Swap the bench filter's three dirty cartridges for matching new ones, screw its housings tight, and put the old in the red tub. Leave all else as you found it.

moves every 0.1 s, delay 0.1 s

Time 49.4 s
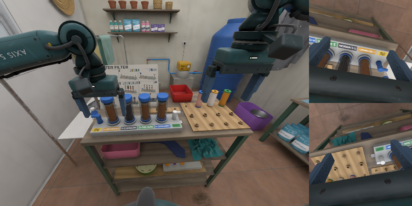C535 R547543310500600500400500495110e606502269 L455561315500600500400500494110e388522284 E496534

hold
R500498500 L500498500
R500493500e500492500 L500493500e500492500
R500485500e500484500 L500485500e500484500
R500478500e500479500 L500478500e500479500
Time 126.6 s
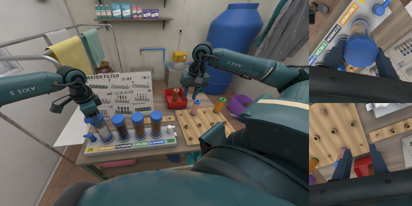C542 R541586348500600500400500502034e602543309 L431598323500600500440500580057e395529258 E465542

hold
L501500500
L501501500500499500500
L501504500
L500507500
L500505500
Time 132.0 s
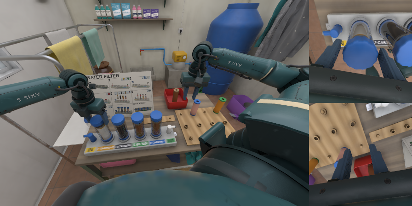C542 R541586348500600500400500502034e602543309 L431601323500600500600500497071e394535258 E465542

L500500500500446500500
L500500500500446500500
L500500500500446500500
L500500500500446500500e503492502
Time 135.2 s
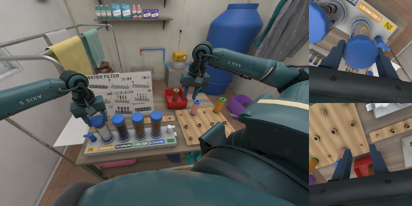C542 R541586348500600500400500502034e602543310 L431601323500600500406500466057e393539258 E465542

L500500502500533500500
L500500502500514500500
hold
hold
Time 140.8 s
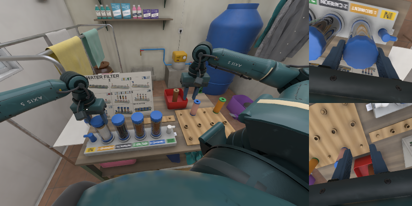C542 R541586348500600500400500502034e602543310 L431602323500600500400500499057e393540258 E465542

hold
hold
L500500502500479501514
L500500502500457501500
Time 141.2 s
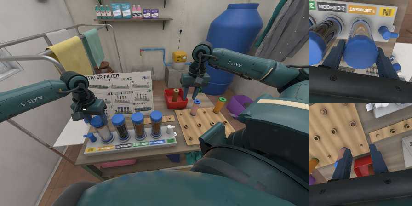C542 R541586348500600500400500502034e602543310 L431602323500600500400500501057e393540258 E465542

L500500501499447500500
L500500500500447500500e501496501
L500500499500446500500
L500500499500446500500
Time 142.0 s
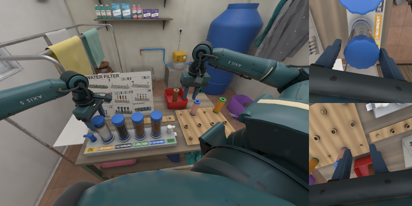C542 R541586348500600500400500502034e602543309 L431602323500600500496500400071e394539258 E465542

L500500500500445500500
L500500500500445500500e502494502
L501500500500446500500
L500500500500447500500
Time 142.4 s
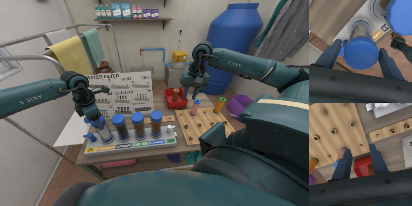C542 R541586348500600500400500502034e602543309 L431602323500600500569500427071e394538258 E465542

L500500500500446500500
L500500500500446500500
L500500500500446500500
L500500500500446500500
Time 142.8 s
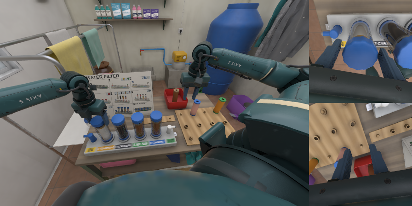C542 R541586348500600500400500502034e602543309 L431602323500600500599500487071e394536258 E465542

L500500500500446500500
L500500500500446500500
L500500500500446500500
L500500500500446500500e502494501
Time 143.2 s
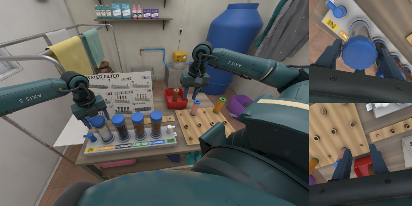C542 R541586348500600500400500502034e602543309 L431602323500600500572500569071e394535258 E465542

L500500500500446500500
L500499500500449500460
L500500500500469500460
L500500500500493500460
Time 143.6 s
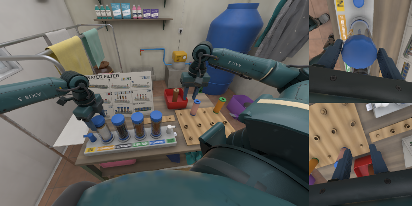C542 R541586348500600500400500502034e602543309 L431602323500600500514500599068e395533258 E465542

L500500501500521500460
L500500502500542500490
L500501502500553500490
L500501502500555500490
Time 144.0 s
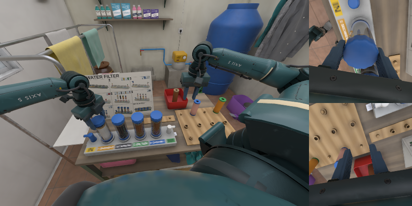C542 R541586348500600500400500502034e602543310 L431602323499600500542500591057e395533258 E465542

L500501502500556500500
L500501502500555500500
L500501502500555500500
L500501502500555500500
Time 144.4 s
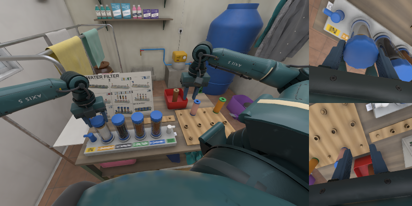C542 R541586348500600500400500502034e602543310 L431602323500600500594500534057e394535258 E465542

L500501502500555500500
L500501502500556500500
L500501502500555500500
L500501502500554500500e501500501
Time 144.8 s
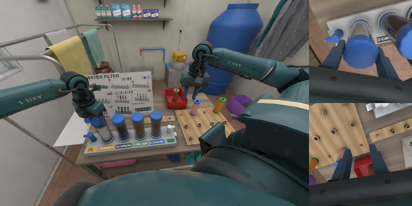C542 R541586348500600500400500502034e602543310 L431602323500600500590500457057e394537258 E465542

L501501502500555500500
L501501502500555500500
L501501502500555500500
L501501502500555500500
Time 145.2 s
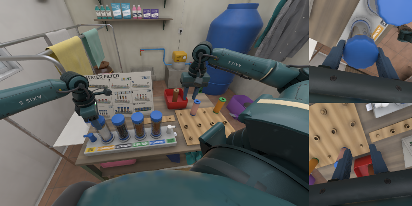C542 R541586348500600500400500502034e602543310 L431602323500600500534500406057e394538258 E465542

L501501502500555500500
L501501502500555500500
L501501502500555500500
L501501502500555500500
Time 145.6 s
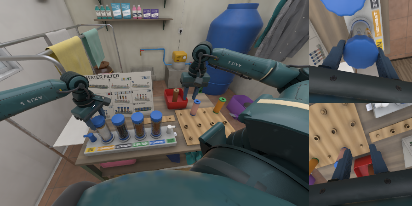C542 R541586348500600500400500502034e602543310 L431602323500600500458500409057e394539258 E465542

L500501502500555500500
L500501501500555500500
L500501501500555500500
L501501501500553500500
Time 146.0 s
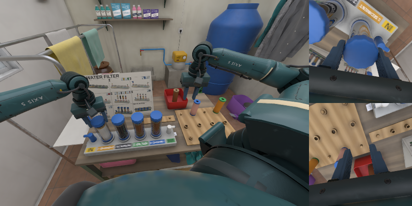C542 R541586348500600500400500502034e602543309 L431602323500600499407500463057e393540258 E465542

R500500500 L501501500500539500500
hold
hold
hold
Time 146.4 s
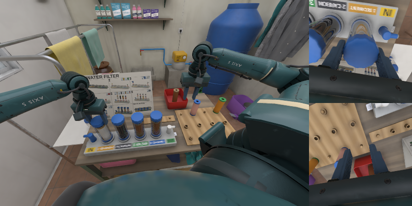C542 R541586348500600500400500502034e602543309 L431602323500600500400500500057e394541258 E465542

L500501500500505500517
hold
L500500500
hold
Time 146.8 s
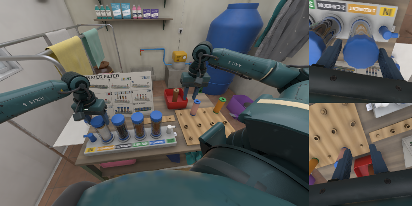C542 R541586348500600500400500502034e602543309 L431603323500600500400500503069e394541258 E465542

L500498500
L500489500
L500478500500501500500
L500471499500505500500
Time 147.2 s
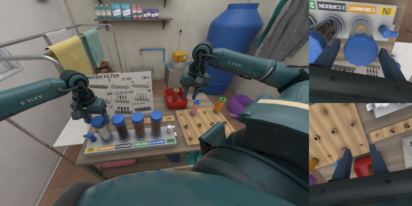C542 R541586348500600500400500502034e602543309 L431599323500600500400500505074e394540258 E465542

L500470498500509500500
L499474497500511500500
L500480495500510500500
L500488492500508500500
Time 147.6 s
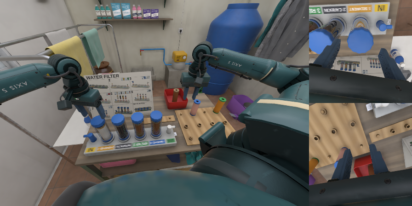C542 R541586348500600500400500502034e602543309 L431588322500600500401500517074e393534257 E465542

L500495492500506500500e496493495
L499499495
L500500498
hold
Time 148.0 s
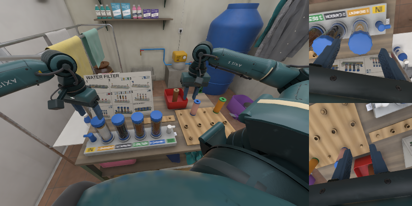C542 R541586348500600500400500502034e602543309 L431586319500600500403500524074e392531255 E465542

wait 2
B498496498
B494490495
B490482492
B487476490
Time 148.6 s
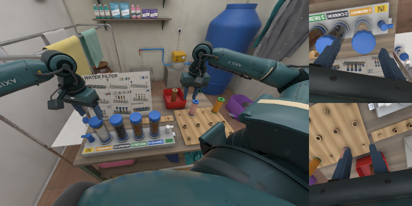C542 R541586348501600500400501502034e603543309 L431586319500600500403500524074e392531255 E465542

B485471488
B483468487
B482466486
B483467486
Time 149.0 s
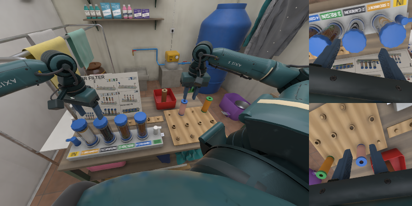C542 R541586348501600500400501502034e603543309 L431586319500600500403500524074e392531255 E465542

B484469486
B485472488
B488477491
B491483493
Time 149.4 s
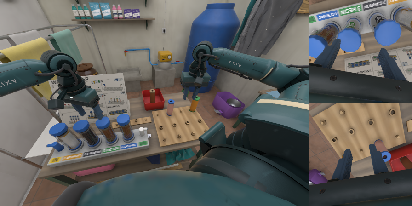C542 R541586348500600500400500502034e600543309 L431586319500600500403500524074e390531255 E465542

B495491496
hold
hold
hold
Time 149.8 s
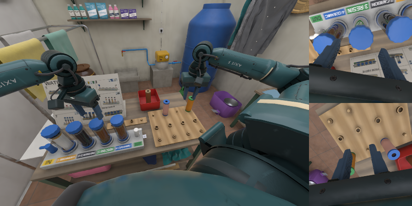C542 R541586348500600500400500502034e602543309 L431586319500600500403500524074e392531255 E465542

hold
hold
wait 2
E501500
E516500
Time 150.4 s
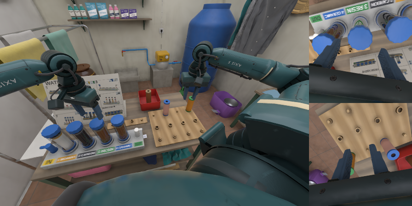C542 R541586348500600500400500502034e602543309 L431586319500600500403500524074e392531255 E465542

E543500
E570500
E582500
E570500
